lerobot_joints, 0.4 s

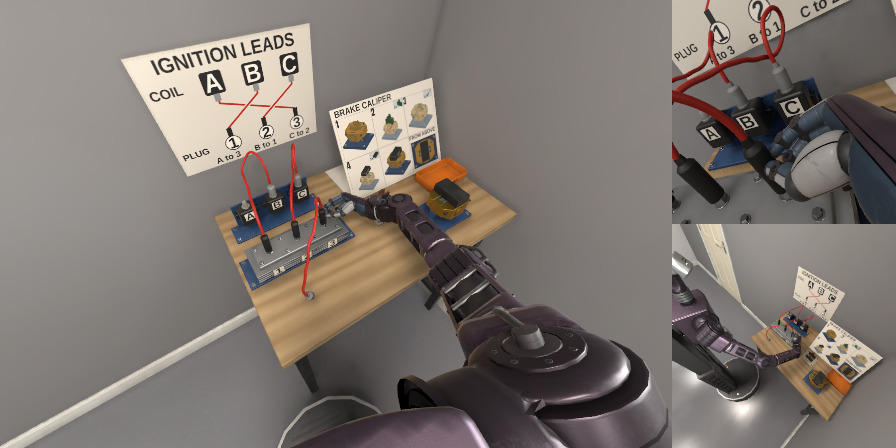R joints 31 32 -22 48 117 -52 -19, 578 -205 108, 5 92 -40, 100 -5 0, 0, tips 15 34 102, 20 50 105, 4 34 97, -9 36 47, -18 35 43. Torso joints 811. Base. Head -23 51. Camera 117 -35 676, 57 -24 -78, -40 -92 0
{"j1.pos": 31.2, "j2.pos": 31.9, "j3.pos": -22.3, "j4.pos": 48.2, "j5.pos": 117.0, "j6.pos": -51.9, "j7.pos": -18.8, "grip.pos": 0, "thumb_x.pos": 15.1, "thumb_y.pos": 34.5, "thumb_z.pos": 101.9, "index_x.pos": 19.6, "index_y.pos": 50.1, "index_z.pos": 105.2, "middle_x.pos": 4.2, "middle_y.pos": 33.7, "middle_z.pos": 97.2, "ring_x.pos": -8.6, "ring_y.pos": 36.1, "ring_z.pos": 46.9, "little_x.pos": -18.2, "little_y.pos": 35.0, "little_z.pos": 43.0, "t1.pos": 811.3, "forward.pos": 0.0, "left.pos": 0.0, "turn_left.pos": 0.0, "pan.pos": -23.3, "tilt.pos": 51.4}

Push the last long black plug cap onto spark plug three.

{"j1.pos": 32.2, "j2.pos": 30.0, "j3.pos": -22.0, "j4.pos": 44.1, "j5.pos": 117.0, "j6.pos": -52.7, "j7.pos": -21.9, "grip.pos": 0, "thumb_x.pos": 17.0, "thumb_y.pos": 59.5, "thumb_z.pos": 87.1, "index_x.pos": 16.9, "index_y.pos": 33.8, "index_z.pos": 97.9, "middle_x.pos": 3.9, "middle_y.pos": 35.5, "middle_z.pos": 98.4, "ring_x.pos": -9.1, "ring_y.pos": 35.5, "ring_z.pos": 47.1, "little_x.pos": -17.9, "little_y.pos": 35.0, "little_z.pos": 43.2, "t1.pos": 811.0, "forward.pos": 0.1, "left.pos": 0.0, "turn_left.pos": 0.0, "pan.pos": -23.2, "tilt.pos": 51.3}
